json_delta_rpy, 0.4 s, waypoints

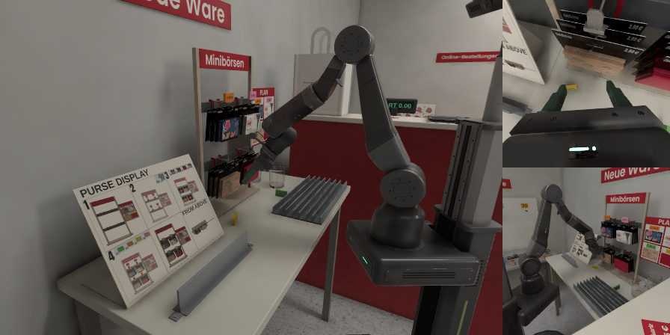R 531 -273 159, 62 -10 -78, -15 -99 0, 76. Base. Camera 534 813 524, -2 -96 -29, -100 2 1

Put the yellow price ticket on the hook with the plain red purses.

{"arm": {"position": {"x": 16.5, "y": 64.2, "z": -113.8}, "rotation": {"roll": -0.1, "pitch": -0.4, "yaw": 0.4}}}
